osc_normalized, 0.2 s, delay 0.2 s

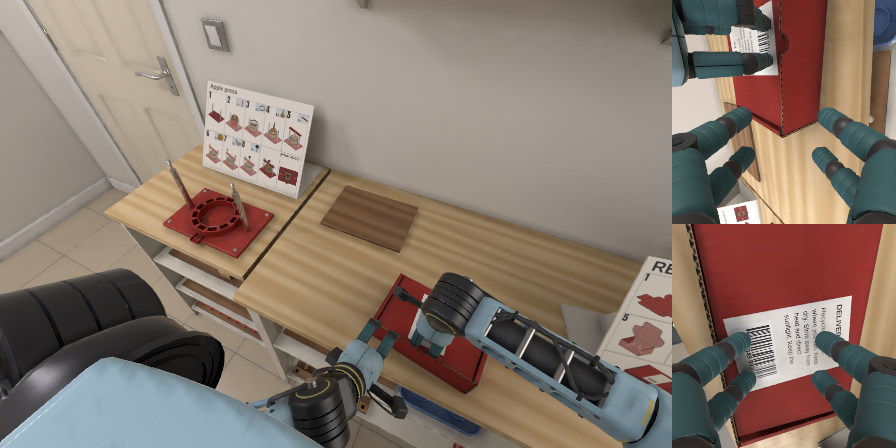R 437 23 99, 30 0 -95, 95 0 30, 49, tips 19 -33 131, 19 32 131, -19 32 131, -19 -32 131. L 329 98 121, 77 -2 -64, -64 1 -77, 50, tips 19 34 131, 19 -33 131, -19 -33 131, -19 33 131. Base. Head 35 48. Camera 116 46 695, 55 38 -74, 57 -82 0

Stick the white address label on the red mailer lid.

[0.034, -0.225, 0.105, 0.000, 0.000, 0.000, -0.10, 0.000, 0.077, 0.011, 0.000, 0.000, 0.000, 0.000, 0.000, 0.000, 0.000, 0.081, 0.011, -0.005, 0.099, 0.001, 0.000, 0.000, 0.000, 0.00, 0.000, 0.000, 0.000, 0.000, 0.000, 0.000, 0.000, 0.000, 0.000, 0.000, 0.000, 0.000, 0.000, 0.000, 0.000, 0.000, 0.000]
